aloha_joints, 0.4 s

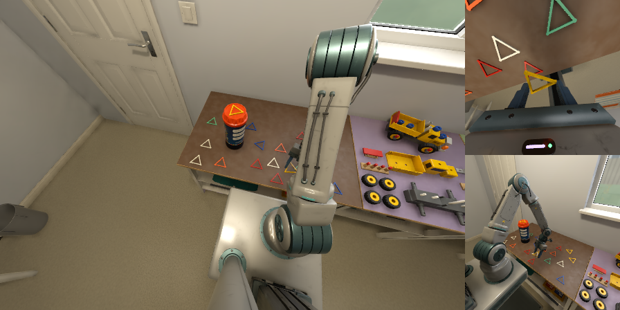R joints -14 39 -29 129 30 44 -21, 353 -45 851, -37 12 -92, -32 -95 0, 56. Torso joints 544. Base. Camera -13 166 1538, 47 12 -87, 24 -97 0
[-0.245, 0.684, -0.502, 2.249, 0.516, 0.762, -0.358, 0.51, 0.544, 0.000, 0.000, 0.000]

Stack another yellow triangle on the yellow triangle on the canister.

[-0.471, 0.539, -0.540, 2.163, 0.352, 0.952, -0.233, 0.42, 0.545, 0.000, 0.000, 0.000]
